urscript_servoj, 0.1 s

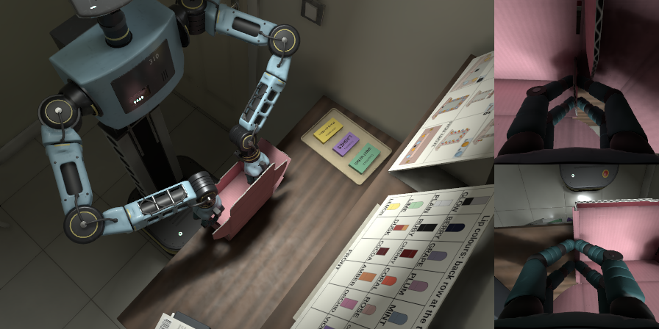R joints 63 37 -88 105 66 -82 -19, 410 -107 937, 0 0 -100, 3 100 0, 0, tips 19 -10 131, 19 5 131, -19 4 131, -19 -10 132. L joints 83 31 -125 107 40 -58 13, 457 112 892, 43 0 -91, -2 100 -1, 0, tips 18 5 130, 19 -8 131, -19 -6 130, -19 6 129. Torso joints 829. Base. Camera 804 -363 2151, -31 34 -89, 76 65 -1
servoj([1.0988, 0.6448, -1.5323, 1.8360, 1.1436, -1.4348, -0.3236]) # right
rq_move(255) # right
set_thumb([0.019, -0.010, 0.131]) # right
set_index([0.019, 0.005, 0.131]) # right
set_middle([-0.019, 0.004, 0.131]) # right
set_ring([-0.019, -0.010, 0.132]) # right
servoj([1.4413, 0.5356, -2.1745, 1.8705, 0.6898, -1.0047, 0.2191]) # left
rq_move(255) # left
set_thumb([0.018, 0.005, 0.130]) # left
set_index([0.019, -0.008, 0.131]) # left
set_middle([-0.019, -0.006, 0.130]) # left
set_ring([-0.019, 0.006, 0.129]) # left
set_torso([0.829])
set_base([0.000, 0.000, 0.0000])

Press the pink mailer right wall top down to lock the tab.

servoj([1.1015, 0.6406, -1.5345, 1.8071, 1.1495, -1.4238, -0.3809]) # right
set_thumb([0.019, -0.005, 0.131]) # right
set_index([0.019, 0.004, 0.131]) # right
set_middle([-0.019, 0.004, 0.132]) # right
set_ring([-0.019, -0.005, 0.131]) # right
servoj([1.4353, 0.5264, -2.1773, 1.8453, 0.7167, -0.9910, 0.1976]) # left
set_thumb([0.018, -0.015, 0.117]) # left
set_index([0.019, 0.025, 0.108]) # left
set_middle([-0.019, 0.026, 0.108]) # left
set_ring([-0.019, -0.021, 0.113]) # left
set_base([0.000, 0.000, 0.0001])
